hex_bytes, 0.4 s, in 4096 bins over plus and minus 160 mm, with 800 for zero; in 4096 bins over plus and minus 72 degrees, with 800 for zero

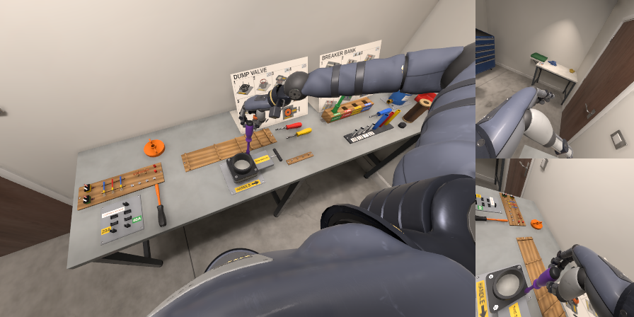R 47 488 459, -8 100 -1, -87 -7 48, 19, tips 13 30 124, 25 65 125, 5 62 124, -11 43 56, -22 42 51. L -506 152 99, -65 54 53, 63 0 78, 96, tips 15 12 123, 21 -106 124, 4 -106 125, -13 -107 122, -28 -104 102. Base. Head -22 57. Camera 1615, 0 84 54, 100 0 0

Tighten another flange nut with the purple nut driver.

7F281380381D82855DF4A80080080080080080080B80E806800800800800800800800800800800800800000800800800800800800800800800800800800800800800800800800800800
